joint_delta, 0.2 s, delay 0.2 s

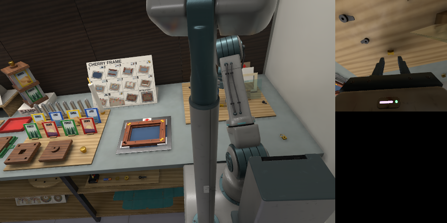R joints -7 42 -14 86 12 70 0, 576 -14 59, -29 5 -96, -19 -98 0, 38. Torso joints 445. Base. Camera -361 178 768, 77 10 -63, 3 -99 -13

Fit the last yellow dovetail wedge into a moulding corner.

R503521505510502469493500 B500500500
